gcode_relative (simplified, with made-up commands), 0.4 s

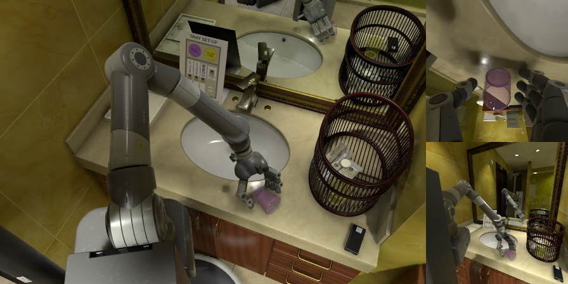R 273 -357 41, -44 -28 -85, 53 -85 0, 84, tips 0 -54 176, 30 53 178, 0 53 178, -30 53 178. Base. Camera -277 -169 1184, 57 -3 -82, -12 -99 -5

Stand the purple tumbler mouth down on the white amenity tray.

G91 G1 X-3.4 Y-3.4 Z0.0 A0.0 B0.0 C0.0 S78.8
M100 (thumb) 0.0 4.0 0.0
M100 (index) 0.0 -4.0 0.0
M100 (middle) 0.0 -3.6 0.0
M100 (ring) 0.0 -3.2 0.0
